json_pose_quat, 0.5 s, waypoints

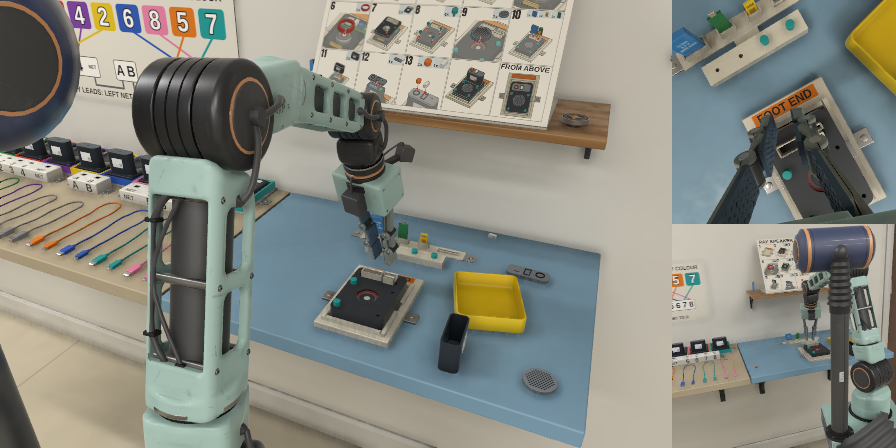R 540 146 78, 31 1 -95, 0 -100 -1, 20. Base. Camera -148 -317 578, 68 56 -48, 63 -77 -1
{"arm": {"position": [0.540, 0.146, 0.078], "rotation": [0.004, -0.987, 0.002, -0.158], "gripper": 0.020}, "base": [0.000, 0.000, 0.000]}

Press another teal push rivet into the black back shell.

{"arm": {"position": [0.646, 0.148, 0.061], "rotation": [0.023, -0.980, -0.112, -0.162]}}
